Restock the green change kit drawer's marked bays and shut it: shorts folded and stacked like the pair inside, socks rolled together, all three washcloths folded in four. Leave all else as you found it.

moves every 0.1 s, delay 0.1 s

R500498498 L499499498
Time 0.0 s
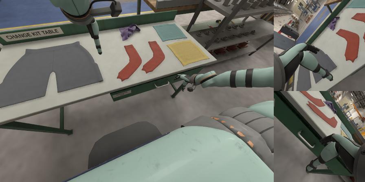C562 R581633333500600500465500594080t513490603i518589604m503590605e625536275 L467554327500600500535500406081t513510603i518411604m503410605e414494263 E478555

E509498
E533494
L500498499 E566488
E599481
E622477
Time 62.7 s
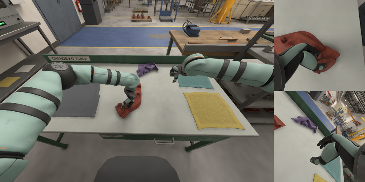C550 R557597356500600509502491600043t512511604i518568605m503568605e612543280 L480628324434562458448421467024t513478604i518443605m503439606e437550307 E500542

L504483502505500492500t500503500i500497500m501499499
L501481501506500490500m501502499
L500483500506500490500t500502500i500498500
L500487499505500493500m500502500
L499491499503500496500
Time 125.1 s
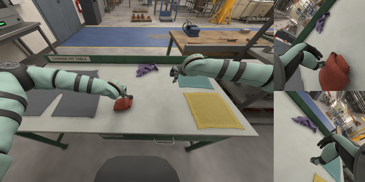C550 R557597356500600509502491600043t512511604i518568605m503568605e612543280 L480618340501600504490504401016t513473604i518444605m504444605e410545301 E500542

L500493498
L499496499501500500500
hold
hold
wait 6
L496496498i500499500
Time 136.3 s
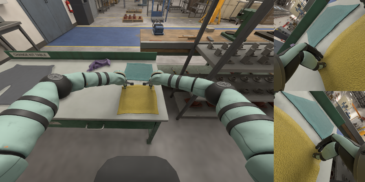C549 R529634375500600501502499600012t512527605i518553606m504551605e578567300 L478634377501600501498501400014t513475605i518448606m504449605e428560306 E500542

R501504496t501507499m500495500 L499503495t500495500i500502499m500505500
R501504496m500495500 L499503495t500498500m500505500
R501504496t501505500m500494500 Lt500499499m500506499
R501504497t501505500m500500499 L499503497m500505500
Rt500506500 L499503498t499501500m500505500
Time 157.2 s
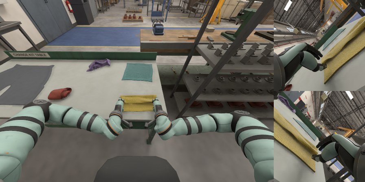C549 R528626326501584555501445583025t513520604i518558605m503558605e600587280 L477626327501583555498555417025t512480605i518442605m503442605e405581292 E500542

R503484492497500500500t500498500i500502500m500502500 L497485492497500500500t500502500i500498500m500498500
R504484494497500500500 L497484494497500500500
R503486495498500500500 L497486495i500499500
R502489497 L497490496499500500500
R501493498499500500500 L498493498
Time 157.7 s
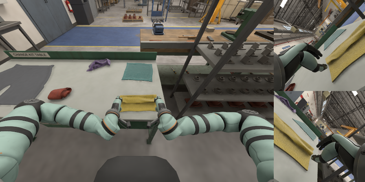C549 R530618322501586550501450586029t513518604i518560605m503560605e603584279 L475619323501586551498551414029t512481604i518440605m503440605e402578291 E500542

hold
R500498499 L500498499
hold
hold
R499498501499500500500t500499500i500501500m500501500 L500498502498500500500t500501500i500499500m500499500e501493504
R498498505497500500500t500498500i500502500m500502500 L501498505496500500500t500503500i500497500m500498500e502489506
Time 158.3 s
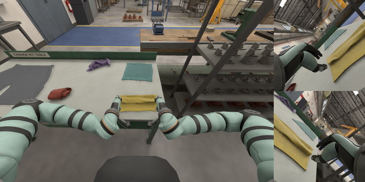C549 R530617322501587550502450587029t513518604i518560605m503560605e604584279 L475618323501586550498550414029t512481604i518440605m503439605e401577291 E500542

R497499511493500500500t500497500i500503500m500503500 L503498510493500500500m500497500e503487506
R496499515490500500500i500502500 L504498515490500500500e503483508
R495498517488500500500t500496500i500504500m500504500 L504498518488500500500t501504500i500496500m500496500e504480509
R495498518486500500500t500498500i500502500m500502500 L504498519486500500500t501503500i500498500m500498500e504479509
R495497518485500500500t500494500i500505500m500505500 L504498519486500500500t500506500i500495500m500495500e505480508
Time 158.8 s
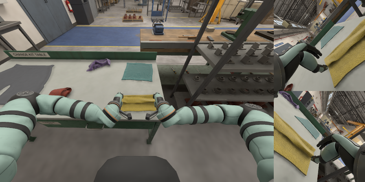C549 R528618329501593536502464593036t512515604i518564605m503564606e602578283 L477618330501593536498536407036t512485604i518436605m503436605e403569295 E500542

R496498516486500500500t500498500i500502500m500502500 L503498517486500500500t500502500i500498500m500498500
R497498514486500500500t500494500i500506500m500506500 L503498515486500500500t500506500i500494500m500494500
R497498513486500500500t500498500i500502500m500502500 L503499513485500500500t500502500i500498500m500498500
R498499511486500500500t500493500i500506500m500506500 L502499512485500499500t500507500i500494500m500494500
R498500509486500500500t500498500i500501500m500501500e491488509 L501499511486500499500t500502500i500498500m500498500
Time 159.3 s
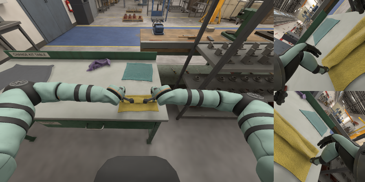C549 R526618337501600509502491600047t512510605i518570605m503570606e598571289 L479618338500600509498509400048t513491605i518430605m503430605e406560298 E500542

R499502507485500500500t500494500i500505500m500505500 L501501510486500500500t500505500i500495500m500495500
R500504506485500500500 L500504508486500500500
R500509505486500500500 L500510506486500500500t500503500i500497500
R500515503488500500500 L500515504487500500500
R500518501493500500500 L500517501492500500500
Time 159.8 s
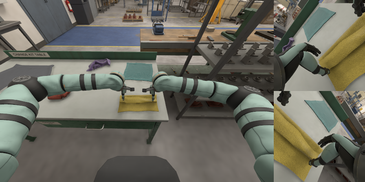C549 R526621340500598480502520598058t512503605i518575605m503575606e593567293 L479621343500598481498481402058t512496605i518425605m503425605e410559300 E500542

R500517499 L500516499
R500512498500500500500 L500512497
R500507498 L499507497
L499503498
R500500499
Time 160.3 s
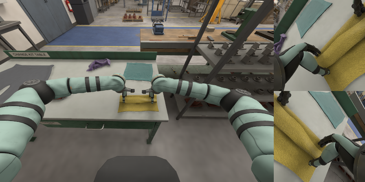C550 R526629341500597474502526596059t512503605i518575605m503575606e591571293 L479629343500596474498474404059t512496605i518425605m503425605e413563300 E500542

R500499499
hold
hold
R500498498 L500498498
R500499496 L500499496
R500499493 L500499493
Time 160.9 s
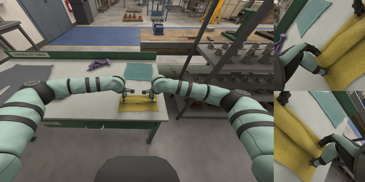C550 R526630340500597474502526597059t512503605i518575605m503575606e591571293 L479630343500597474498474403059t512496605i518425605m503425605e412563300 E500542

R500499491 L500499490
R500499489 L500499488
R500499488 L500499487
R500498487 L500499486
R500498488 L500499486
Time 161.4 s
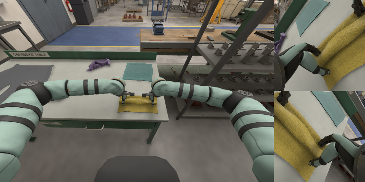C549 R526630335500597474502526597059t512503605i518575605m503575606e593571292 L479630337500597474498474403059t512496605i518425605m503425605e411563300 E500542

R500499488 L500499487
R500499487 L500499487
R500498487 L500499486
R500498488 L500498486
R500499489 L500498488
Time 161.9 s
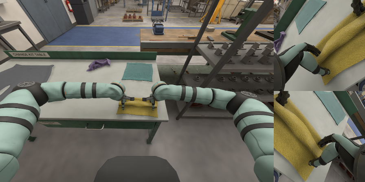C549 R526630329500597474502526597059t512503605i518575605m503575606e595571291 L479630330500597474498474403059t512496605i518425605m503425605e409563299 E500542

R500499490 L500499490
R500499493 L500499492
R500499496 L500498495
L500498497
R500498498
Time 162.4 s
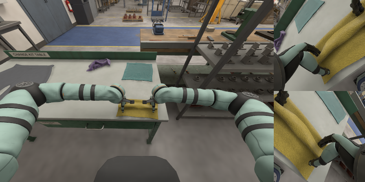C549 R526630325500597474502526597059t512503605i518575605m503575606e596571290 L479630326500597474498474403059t512496605i518425605m503425605e407563298 E500542

hold
hold
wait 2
R500499498501500500500t501499500i500501500m500501500 L500499499502500500500t500501500
R500499497503500500500t501497500i500503500m500503500 L500500498503500500500t500502500i500499500m500499500
R500500496506500500500t500496500i500504500m500504500 L500500497506500500500
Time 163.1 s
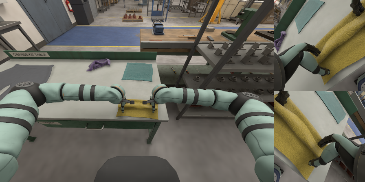C549 R526630325500597475502525597060t513503605i518576605m503576606e596571290 L479630326500597476498476403059t512497605i518425605m503425605e407563298 E500542

R500501494508500500500t500497500 L500501497509500500500t500502500i500498500m500498500
R500501493510500500500t500495500i500506500m500506500 L500502496511500500500
R500502493511500500500t500497500i500503500m500503500 L500502496512500500500
R500503494512500500500t500495500i500505500m500505500 L500502496512500500500e500507498
R499503495512500500500 L500503496512500500500
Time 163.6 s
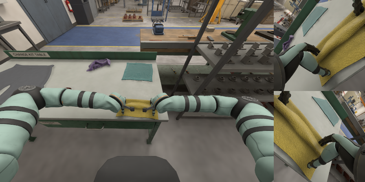C549 R526632323500600493502507600073t513497605i518582606m503582606e598575288 L479632325500600494498494400063t512499605i518423605m503423605e406566297 E500542

R500502497511500500500 L500502497511500500500
R500502497509500500500 L500502497510500500500
R499501498506500500500 L500501498507500500500
R499501498504500500500 L500500498504500500500
hold
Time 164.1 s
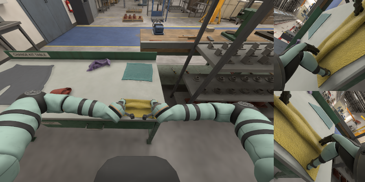C549 R525633322500600509502491600079t512493604i518585605m503585606e598580285 L479633325500599511498511401064t512499605i518423605m503423605e406571296 E500542

L500500499
hold
Lt501501500
Rt501502500i500499500m500498500 Lt501498500i500502500m500502500
R500500498t501507502i500497501 L500500498501500500500t501490501i500507501m500504500
R500500497501500500500t501524502i499486502m500492500 L500500497t501477499i499515500m501508499
R500499496t502541499i499475502m500487500 L500500497501500500500t503463493i499523497m501513498
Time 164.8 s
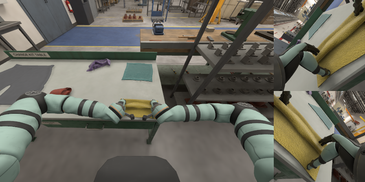C549 R525633322500599510502490599077t512494605i518584606m503583606e598581285 L479633325500599512498512401060t512497605i518425606m503424605e406572296 E500542

R501500496501500500500t503542495i499474500m500487499 L500500497502500500500t503462489i499525495m500515498
R501501496502500500500t503531491i500481497m500489498 L500499497i500520494m500517497
R500500496t503522488i500481494m501484497 L500498497501500500500t501490496i500511497m500512499
R500499496501500500500t500505496i500491496m500491499 L500498496501500500500t499500500i500504499m500503500
R500499495501500500500t499492501i500496498m500493500 L500499496502500500500t498509503i500498501m500498502
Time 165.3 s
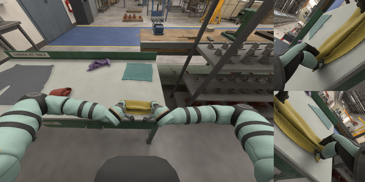C549 R525634320500599512502488599011t515538601i517558606m503565604e599582284 L479634324500599514498514401007t515464600i517446603m504444603e406573295 E500542

R500499495501500500500t498477505i500508500m500505502 L500499496t497522504i501488502m500489502
R499499496502500500500t498481504i501505500m500500501 L500499497502500500500t498515504i501493502m500496502
R499499496502500500500t498479502i501511500m500506501 L500499497t499515502i501491501m500494501
R500499496502500500500t499491500i500501500m500499500 L500499496501500500500t499506501i500499500m500501500
R500499496t499489500i500504500m500504500 L499499496502500500500t500507500i500499500m500499500
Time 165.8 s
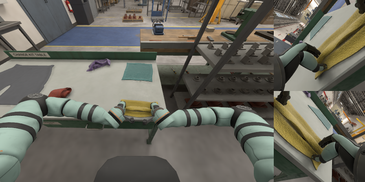C549 R525633319500599515502485599032t513518604i518563605m503563605e599584283 L479633322501598517498517402031t513481604i518438606m504438605e406575295 E500542

R500500496502500500500t500494500i500499500m500499500 L499500497502500500500t500503500i500503500m500502500
R500500496503500500500 L500500497502500500500t500503500
R500500495503500500500t500501500i500497500m500498500 L500500496503500500500t500499501i500503500m500503500
R500500495503500500500t501507500i500496500 L500500496503500500500t501493499i500505499m500503499
R500501495503500500500t502523495i499487497m500494498e499501500 L500500496503500500500t502478494i499515496m500508497
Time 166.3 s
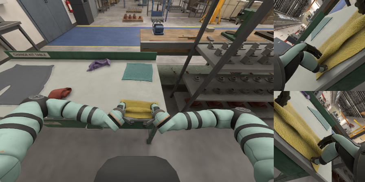C549 R525633317500598519502481598038t512513604i518564605m503563605e599585282 L479633321501598521498521402031t513483604i518439606m504439605e406576294 E500542

R501501496503500499500t504535488i499478494m500488497 L500500497504500500500t504466486i499523492m500513496
R501500497504500500500t504535485i499477492m500486496 L500500497504500500500t504467484i499522491m500513496e502502500
R500499495505500500500i500483494m500488497 L500499496504500500500t503478488i500516493m500510497
R500498494506500500500t503521489i500482493m500491498 L500498496505500500500t503478488i500518493m500507498
R500498495507500500500t503522488i499481492m501492498 L500499495505500500500t503479489
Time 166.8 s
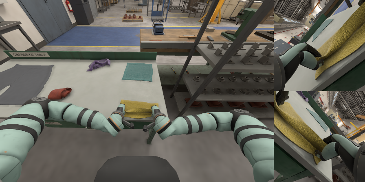C549 R525634315501597526502474597002t514536600i517551603m503551602e599587280 L479634319501596528498528404001t513464600i517450603m503451602e406578293 E500542

R500499496506500500500t501521489i497482493m501492498 L500499496505500500500t502483492i496515495m501505499
R500500497504500500500t500517492i493486495m500494499 L500499497t502488495i495510496m501505499
Rt500511496i492492498m500496500 Lt501493499i496507498m500503500
Rt500505499i494493499m500498501 L500499500501500500500t502497500i498506498m500502500
Rt500502500i497494499 Lt501500501i499505499m500501501
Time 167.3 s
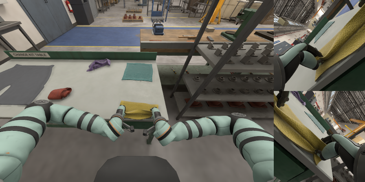C549 R525634314501594534502466594000t514537601i521549604m503548603e599590279 L479634319501594534498534406000t512464601i518451604m504452603e407581292 E500542

Rt500501500i498495498m500499500 Lt501501501i499504499
Rt500500501i499495499 Lt501502501i500503499
Rt500499501i499496499 Lt501502501i500502500
Rt499498501i499497499 Lt501502501
Rt499498501i499497499m501500500 Lt500502501i500501500m500499500
Rt499497501
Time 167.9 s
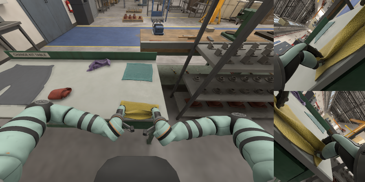C549 R525634314500594534502466594002t514534603i519550605m503548605e599590279 L479634319501594535498535406003t513468603i518452605m504452605e407581292 E500542

Ri499498500
Lt500501500
hold
hold
R500496499t500502500i500496499m500499500 L500497498t501498500i499502500m500502500
R500494498t501513495i499488495m500495498 L500496497t502487495i499510496m500505498
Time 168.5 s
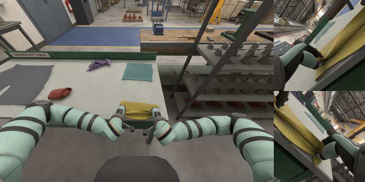C549 R525633314501594534502466594005t513532604i518550606m504548605e599590279 L479634319501594535498535406004t512469604i518452605m504451605e407581292 E500542

Rt503526487i499480491m500491496 Lt504474488i498518492m500510496
Rt505534479i498475487m500488494 L499498498t505467480i498523487m501512494
R499498499
L500498499t504468480
Rt505533479i499475486m503490495 Li496523487m499511494
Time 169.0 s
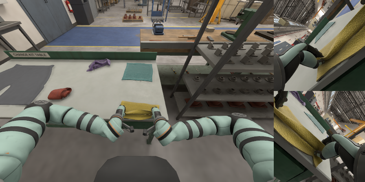C549 R525632314501594534502466594000t513534603i517548605m501544603e599590279 L479633318501594535498535406000t514465603i519454605m505454604e406581292 E500542

Ri498474486m503490495
hold
Lt505468480i497524487m501512494
Rt503534479
hold
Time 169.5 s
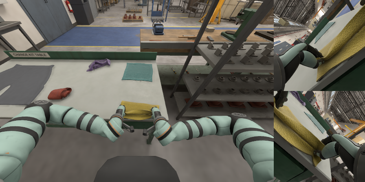C549 R525632314501594534502466594000t515534603i519548605m506544604e599590279 L479633318501594535498535406000t513465603i518454605m504455604e406581292 E500542

hold
Rm498489494
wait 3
R500497500 L500497500
R500494502 L500494502
R500490506 L500490504
R500487509 L500487506e500489505
